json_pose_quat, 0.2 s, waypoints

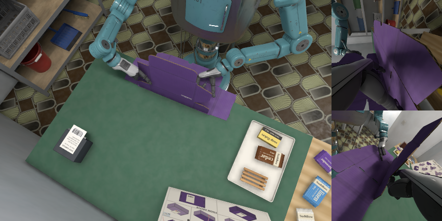R 489 -197 940, 1 1 -100, 2 100 1, 0, tips 26 83 87, 16 136 104, 5 40 64. L 394 118 863, 75 12 -64, -17 99 -1, 72, tips 15 13 123, 16 -105 124, 6 -44 75. Base. Camera 803 211 1847, -24 -21 -95, -45 89 -8
{"right": {"position": [0.489, -0.197, 0.940], "rotation": [0.002, 0.012, 1.000, 0.003], "gripper": 0.000, "thumb": [0.026, 0.083, 0.087], "index": [0.016, 0.136, 0.104], "middle": [0.005, 0.040, 0.064]}, "left": {"position": [0.394, 0.118, 0.863], "rotation": [0.421, -0.081, 0.903, 0.031], "gripper": 0.072, "thumb": [0.015, 0.013, 0.123], "index": [0.016, -0.105, 0.124], "middle": [0.006, -0.044, 0.075]}, "base": [0.000, 0.000, 0.000]}

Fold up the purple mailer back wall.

{"right": {"position": [0.446, -0.200, 0.899], "rotation": [0.002, 0.002, 0.997, -0.083], "index": [0.031, 0.153, 0.083]}, "left": {"position": [0.392, 0.119, 0.848], "rotation": [0.405, -0.080, 0.910, 0.035], "gripper": 0.057, "thumb": [0.030, -0.005, 0.127], "index": [0.022, -0.090, 0.128]}, "base": [0.000, 0.000, -0.001]}
